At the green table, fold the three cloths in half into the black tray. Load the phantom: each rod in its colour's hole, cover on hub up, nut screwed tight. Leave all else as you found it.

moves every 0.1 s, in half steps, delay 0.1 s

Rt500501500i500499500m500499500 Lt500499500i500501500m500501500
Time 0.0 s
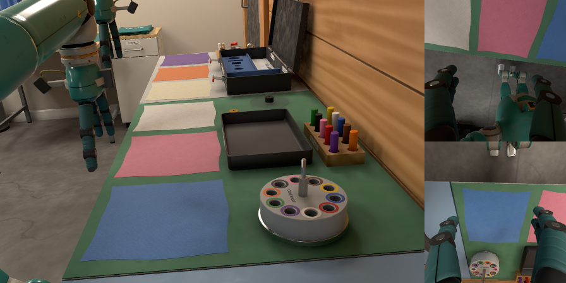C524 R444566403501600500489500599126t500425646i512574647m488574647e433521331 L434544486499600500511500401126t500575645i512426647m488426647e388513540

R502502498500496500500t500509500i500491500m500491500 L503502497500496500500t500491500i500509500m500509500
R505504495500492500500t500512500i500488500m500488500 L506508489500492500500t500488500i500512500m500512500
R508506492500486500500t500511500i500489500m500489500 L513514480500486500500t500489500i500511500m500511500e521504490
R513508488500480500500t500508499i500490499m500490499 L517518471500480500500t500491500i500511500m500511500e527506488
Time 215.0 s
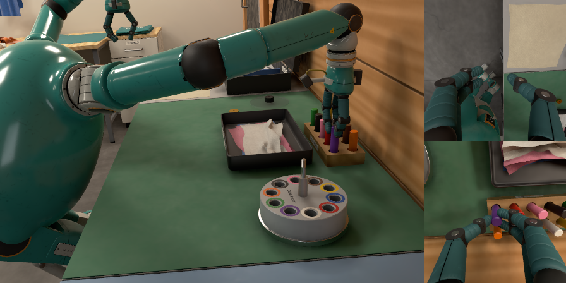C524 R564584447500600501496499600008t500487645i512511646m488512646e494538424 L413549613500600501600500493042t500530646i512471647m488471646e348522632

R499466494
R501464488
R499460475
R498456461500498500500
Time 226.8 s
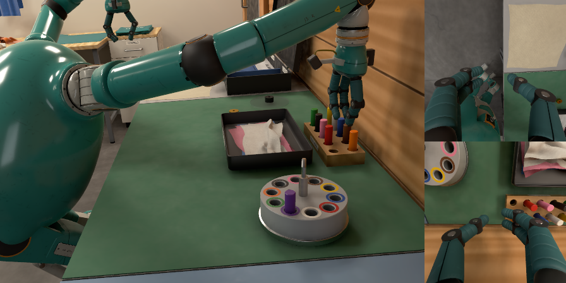C524 R566572436500600500491500600022t500480646i512518646m488519647e497538429 L413549613500600501600500493042t500530646i512471647m488471646e348523632

R534516549498506498500
R531520544498506498500
R527522535500504500500
R516524520500502500500
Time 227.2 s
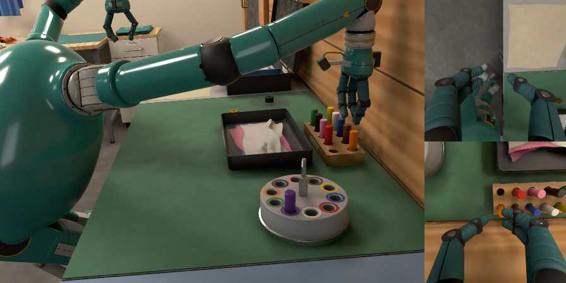C524 R573576445500600500495500600022t500480646i512518646m488519647e502540437 L413549613500600501600500493042t500530646i512471647m488471646e348523632

R505522507
R500518498
R500512498
hold
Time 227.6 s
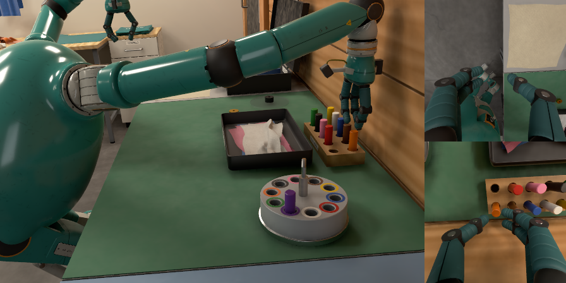C524 R575581447500600500496500600022t500480646i512518646m488519647e504542439 L413549613500600501600500493042t500530646i512471647m488471646e348523632

hold
R500504500
R498508500
R498512498
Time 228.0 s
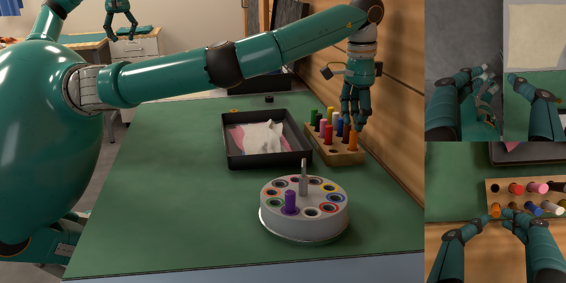C524 R575582447500600500496500600022t500480646i512518646m488519647e503543438 L413549613500600501600500493042t500530646i512471647m488471646e348523632

R498514498
R498516498
R500518500
R500518500502500500500e501498496
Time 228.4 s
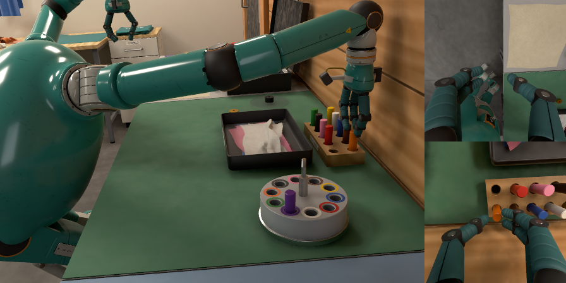C524 R575585447500600500496500600022t500480646i512518646m488519647e503544437 L413549613500600501600500493042t500530646i512471647m488471646e348523632

R500516500e497496495
R500510500
R500508500
R500504500
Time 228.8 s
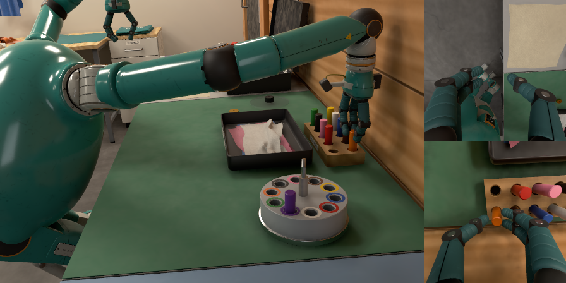C524 R575588447500600500496500600022t500480646i512518646m488519647e502543436 L413549613500600501600500493042t500530646i512471647m488471646e348522632

R500502500
hold
hold
Rt500505500i500496501m500494500
